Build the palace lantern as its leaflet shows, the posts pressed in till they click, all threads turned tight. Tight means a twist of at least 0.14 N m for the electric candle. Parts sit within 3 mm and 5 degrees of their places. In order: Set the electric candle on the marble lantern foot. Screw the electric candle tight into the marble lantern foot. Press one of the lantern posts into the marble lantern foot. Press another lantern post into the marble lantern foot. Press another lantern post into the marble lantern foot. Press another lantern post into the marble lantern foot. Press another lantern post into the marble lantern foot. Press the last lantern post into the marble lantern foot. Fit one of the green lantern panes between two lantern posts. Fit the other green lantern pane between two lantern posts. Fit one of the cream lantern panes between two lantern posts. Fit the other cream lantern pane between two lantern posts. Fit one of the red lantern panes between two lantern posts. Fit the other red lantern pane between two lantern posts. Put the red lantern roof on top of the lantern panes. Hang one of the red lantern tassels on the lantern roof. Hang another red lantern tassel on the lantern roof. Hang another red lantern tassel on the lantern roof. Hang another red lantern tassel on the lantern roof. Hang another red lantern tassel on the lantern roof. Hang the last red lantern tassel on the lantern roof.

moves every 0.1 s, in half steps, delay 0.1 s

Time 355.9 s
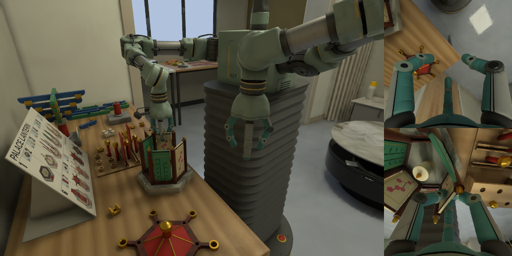C524 R468598443501600501493499600000t500491645i505506644m495505645e435518501 L533574378500600500596500527062t500539647i533480647m466481647e593490350

Rt500508496i491494494m509494494
Rt500499500i501500500m499500500
Rt500498500i501501500m498501500
Rt500497500i502501500m498501500
Rt500497499i502501499m498501499
hold
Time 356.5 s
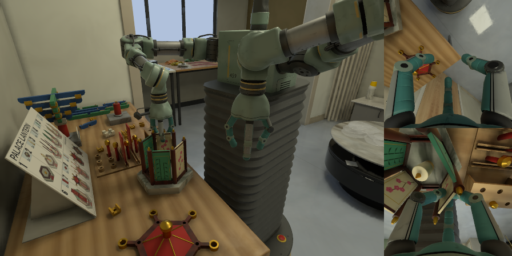C524 R468598443501600501493499600007t500487645i507508645m492507646e435519501 L533574378500600500596500527062t500539647i533480647m466481647e593490350

hold
Rt500499501i504501501m495501501
Rt500498501i505501502m494501501
Rt500498501i505500502m495501501
Rt500498501i504500502
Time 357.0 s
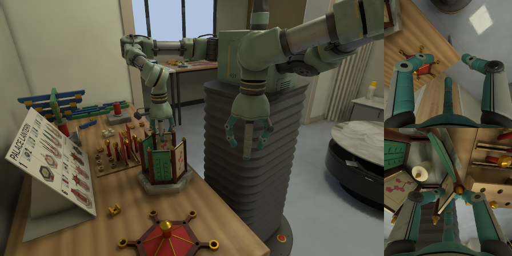C524 R468598443501600501493499600013t500485645i511508645m488508646e435519501 L533574378500600500596500527062t500539647i533480647m466481647e593490350

Rm498500501
Rt500499501
hold
hold
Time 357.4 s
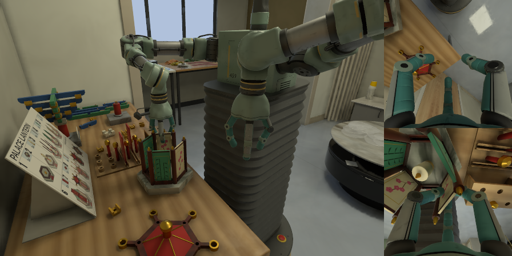C524 R468598443501600501493499600018t500483646i514508646m485509646e435519501 L533574378500600500596500527062t500539647i533480647m466481647e593490350

Rt500495500i505503500m496502500
hold
Ri504502500
hold
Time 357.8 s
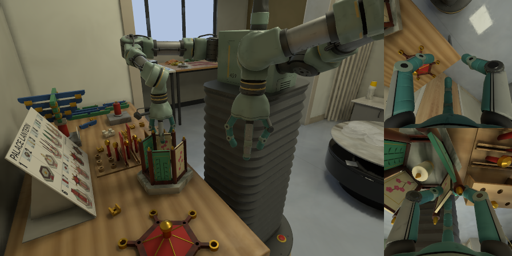C524 R468598443501600501493499600025t500479647i517510646m483510647e435519501 L533574378500600500596500527062t500539647i533480647m466481647e593490350

R501492501
R501482501
R501466501
R500452503
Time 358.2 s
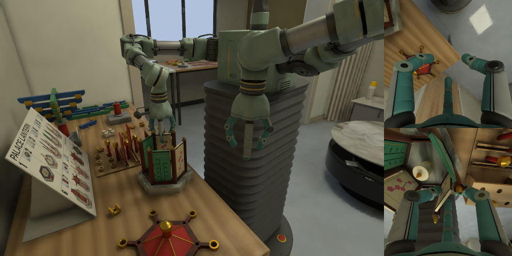C524 R468597443501600501493499600028t500478647i519511646m481511647e435518501 L533574378500600500596500527062t500539647i533480647m466481647e593490350

R500446503
R500446503
R503458503
R501472501
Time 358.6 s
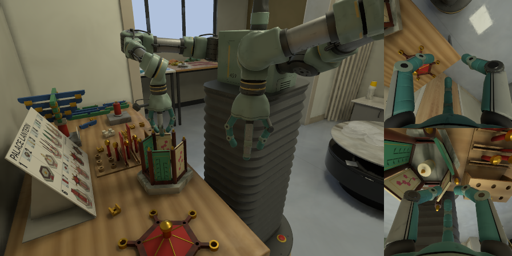C524 R468589443501600501493500600028t500478647i519511646m481511647e435513502 L533574378500600500596500527062t500539647i533480647m466481647e593490350

hold
hold
hold
hold
R489476506500516500500
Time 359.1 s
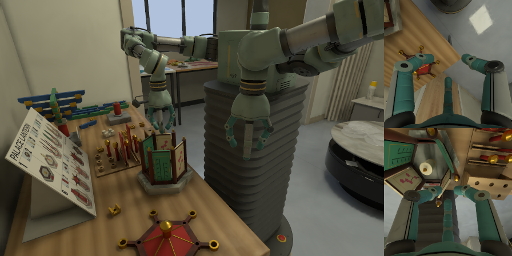C524 R468587443501600501493499600028t500478647i519511646m481511647e435511503 L533574378500600500596500527062t500539647i533480647m466481647e593490350

R472458509500534500500
R436454516500556500500
R407468523501570501500
R384482526500578503500
